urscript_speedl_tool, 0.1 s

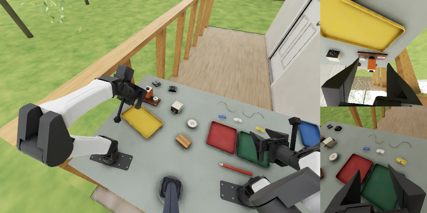R 442 517 284, -14 61 78, 98 -1 18, 75. L -143 536 460, 23 82 53, -86 -9 50, 75. Camera 641, 0 77 64, 100 0 0

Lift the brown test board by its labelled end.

speedl(in_tool([0.000, 0.000, 0.000, 0.00, 0.00, 0.00]), a=5) # right
rq_move(0) # right
speedl(in_tool([-0.090, -0.038, 0.052, 0.32, 0.41, 1.15]), a=5) # left
rq_move(0) # left
